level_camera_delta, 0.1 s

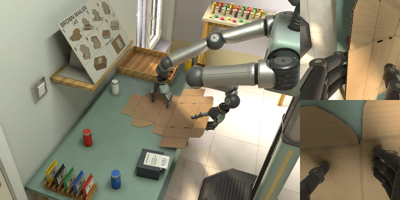R 115 1203 1464, 1 100 0, 94 -1 -34, 82, tips 0 -48 144, 23 52 146, 0 52 146, -23 52 146. L 352 1164 1226, -44 88 16, -83 -47 31, 57, tips 0 75 145, 23 0 141, 0 1 141, -23 1 141. Base. Camera 2023, 3 63 77, 100 -4 0

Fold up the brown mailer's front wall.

R505514498499500499506t500492500i500499500m500499500r500497501 L480453507498499498499t500499500i500501500m500501500r500501500 B500500500
